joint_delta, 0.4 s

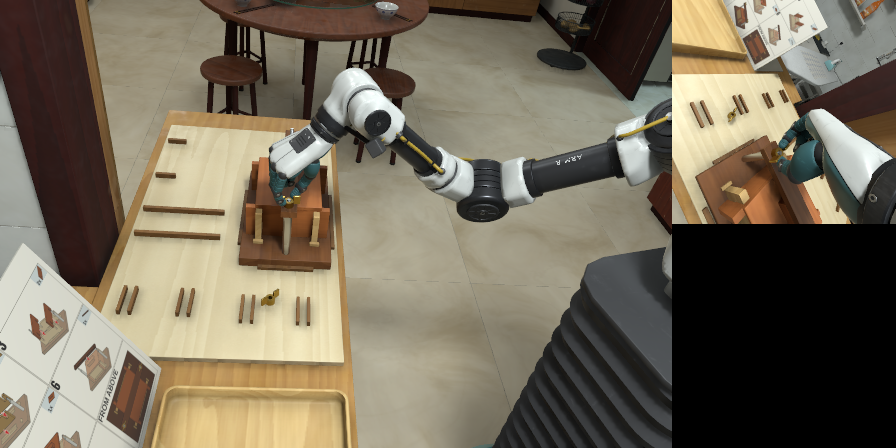R joints 40 31 91 32 -91 -17, 574 -418 170, 5 -17 -98, 97 25 0, 3, tips 10 34 122, 17 61 124, 6 44 69, -9 40 61, -21 40 55. Torso joints 393. Base. Camera 795 363 777, -29 -72 -63, -95 30 10

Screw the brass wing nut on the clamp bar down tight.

R521526478596486394518t506488502i497511501m500499505r499501505l500500505
